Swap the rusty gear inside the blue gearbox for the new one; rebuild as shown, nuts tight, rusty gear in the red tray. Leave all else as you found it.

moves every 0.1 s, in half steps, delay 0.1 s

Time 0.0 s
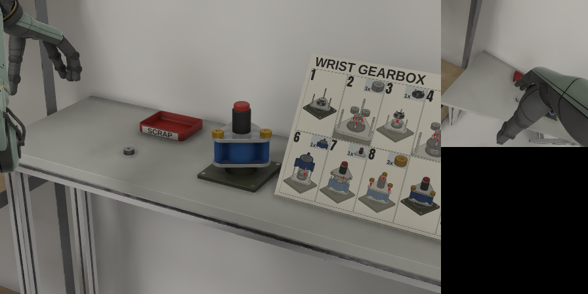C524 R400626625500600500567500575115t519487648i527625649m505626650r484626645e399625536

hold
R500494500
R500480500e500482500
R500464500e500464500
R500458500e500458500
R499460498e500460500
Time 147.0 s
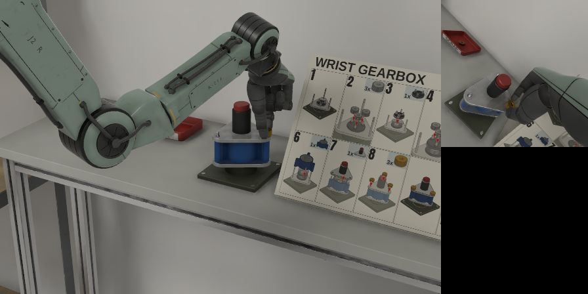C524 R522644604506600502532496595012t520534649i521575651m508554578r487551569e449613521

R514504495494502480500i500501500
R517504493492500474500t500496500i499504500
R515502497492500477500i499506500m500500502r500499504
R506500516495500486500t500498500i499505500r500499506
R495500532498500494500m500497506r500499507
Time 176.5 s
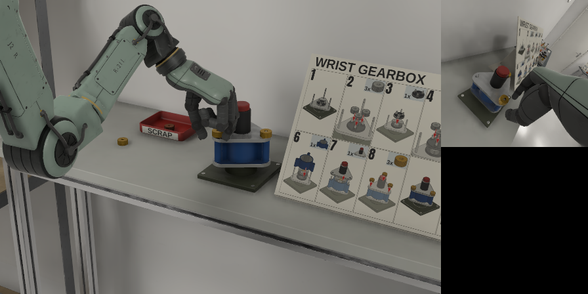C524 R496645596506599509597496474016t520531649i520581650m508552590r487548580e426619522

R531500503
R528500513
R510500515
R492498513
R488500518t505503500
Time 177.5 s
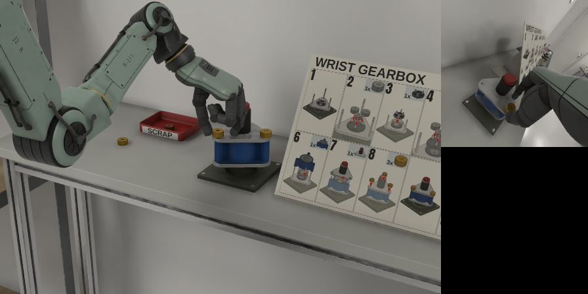C524 R498645603506599508597496475020t520528649i520581650m508552590r487548580e428616529

R466500499t501503500
R484498487t497499500
R488500482t495498500i499494499
R483502482i500492499
R479502490i500490498
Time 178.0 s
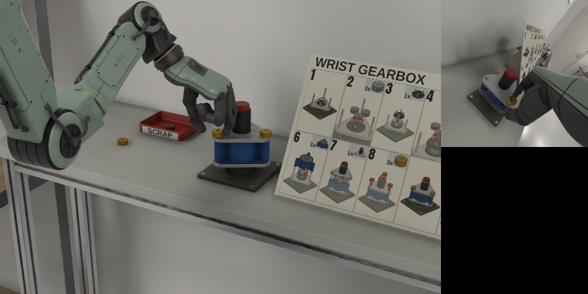C524 R492645602506599509597496474019t520532648i519587651m508552590r487548580e425618525

R479500495i501489498
R491500487i502487498
R509500477i502487498
R535500476i501491498
R555500482i500501500
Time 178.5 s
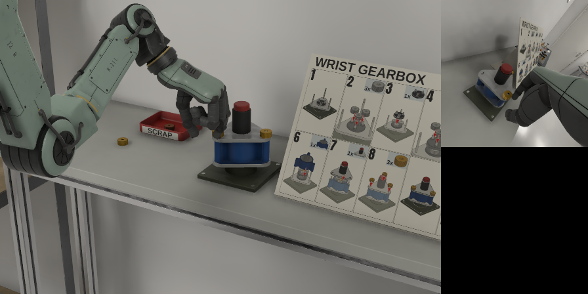C524 R493645597506599509597496475013t520531648i521575649m508552589r487548580e425619522

R551500497i499505501
R534500511i499506501
R510500515i499504501
R491500516
R488500518t505502500
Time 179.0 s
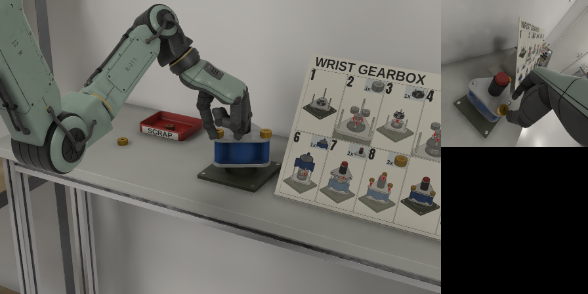C524 R500645598506599508597497475017t515530648i520580650m508552590r487548580e428617525

R491500523t506501501
R499500527t507502501
R503500527t509504501
R483500521
R460500515t507508499
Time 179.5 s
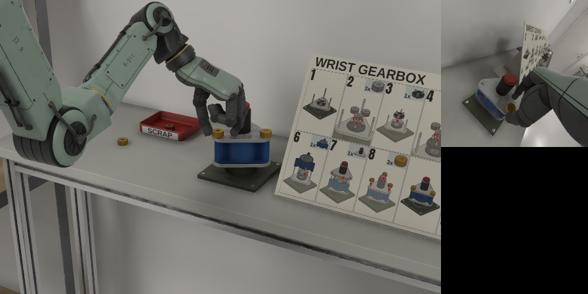C524 R497645604506599509597496475017t522530650i520581650m508552590r487548580e428616529

R466500499t500503499
R484498484t497499499
R487500480t496498500i500494499
R483500482t497498500i500492499
R479500490i501491498
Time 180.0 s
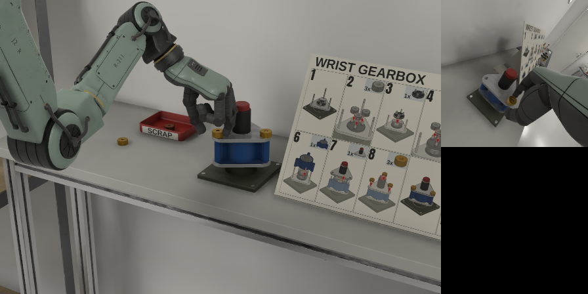C524 R492645602506599509597496474019t520532649i519587651m508552590r487548580e425618525

R478502496i501490498
R492502488i502488498
R510500479i502487498
R536500475i501491499
R554500480i500499500
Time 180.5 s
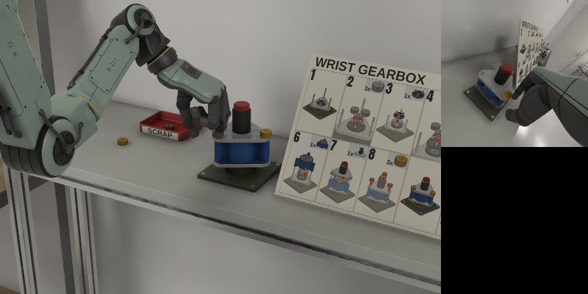C524 R491645598506599509597496474014t520531649i521576649m508552589r487548580e425619522

R551500497i499505501
R535500513i499506501
R508500516
R490498514
R488500518t505502500
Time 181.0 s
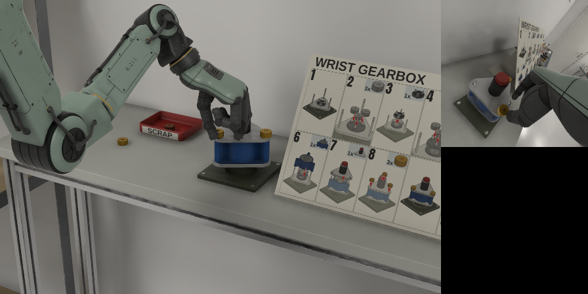C524 R500645598506599508597497475016t515531648i520580650m508552590r487548580e428617525

R492500524t506501500
R499500527t508501500
R502500525t510503500
R483500521t510506500
R460500515
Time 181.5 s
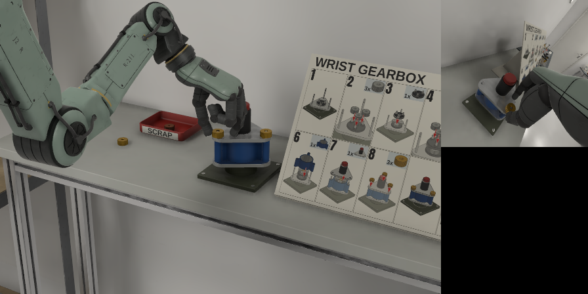C524 R497645604506599509597496475017t522530649i520580650m508552590r487548580e428616529

R466498499t500503500
R483498485t496500500
R487502480t496499500i500494499
R485502481i500492499
R486500476i501491498
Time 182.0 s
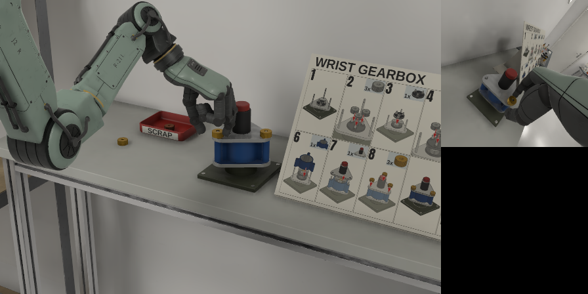C524 R492645601506599509597496474019t520532649i519587651m508552590r487548580e425618525

R493500471t499499500i501490498
R512502478i501491498
R525500488i500499500
R519502497i500503501
R507502500i499504501
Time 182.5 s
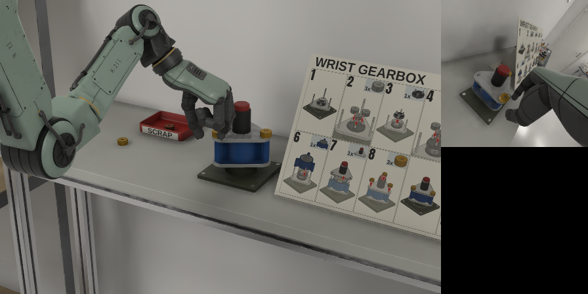C524 R494645597506599509597497474015t520531649i521578649m508552589r487548580e425619522

hold
hold
hold
hold
R501500497
